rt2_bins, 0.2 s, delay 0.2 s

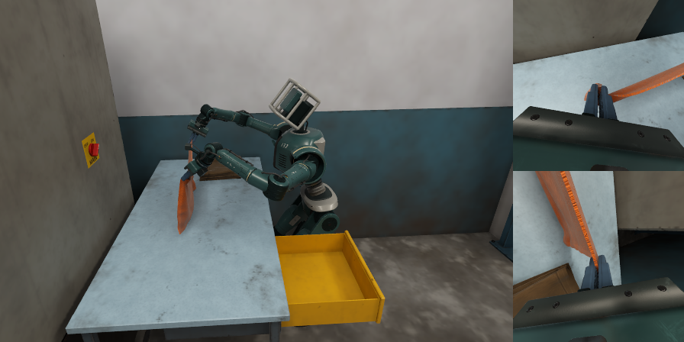R 606 -225 1094, 52 1 -85, 85 1 52, 3. L 604 235 1089, 65 -32 -69, -51 -86 -8, 5. Base. Camera 448 1542 1686, -11 -91 -41, -99 13 -1

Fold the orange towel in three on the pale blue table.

0 112 128 112 128 133 127 253 112 128 112 130 138 124 255 128 128 128
